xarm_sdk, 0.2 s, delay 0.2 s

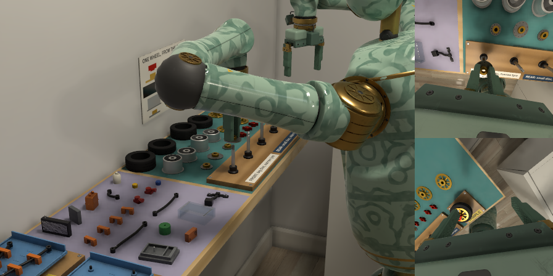R 483 -313 131, 0 0 -100, -32 -95 0, 110. L 395 194 105, 0 0 -100, 8 -100 0, 17. Camera -271 1196 558, 55 -75 -36, -81 -59 -1
right.set_servo_cartesian([482.7, -313.2, 130.7, 180.0, 0.0, -18.5])
right.set_gripper_position(850)
left.set_servo_cartesian([395.0, 193.8, 104.6, 179.9, 0.0, 4.7])
left.set_gripper_position(130)

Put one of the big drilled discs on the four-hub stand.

right.set_servo_cartesian([482.8, -313.2, 130.6, 180.0, 0.0, -18.5])
left.set_servo_cartesian([394.1, 193.7, 90.7, 179.9, 0.0, 4.7])
left.set_gripper_position(70)
